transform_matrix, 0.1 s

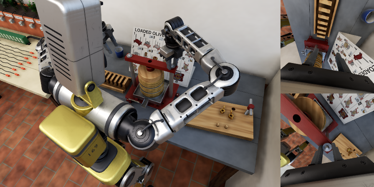R 447 -103 331, 0 -1 -100, 94 -34 0, 29. L 452 283 271, 6 -34 -94, 99 17 0, 56. Base. Camera -130 -393 999, 44 39 -81, 56 -82 -9
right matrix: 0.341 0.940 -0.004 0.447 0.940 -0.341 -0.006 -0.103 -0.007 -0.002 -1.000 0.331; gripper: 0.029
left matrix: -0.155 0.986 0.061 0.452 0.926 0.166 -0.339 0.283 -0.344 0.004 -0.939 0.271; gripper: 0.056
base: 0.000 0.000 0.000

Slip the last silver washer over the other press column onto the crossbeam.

right matrix: 0.341 0.940 -0.005 0.447 0.940 -0.341 -0.006 -0.103 -0.008 -0.003 -1.000 0.330; gripper: 0.000
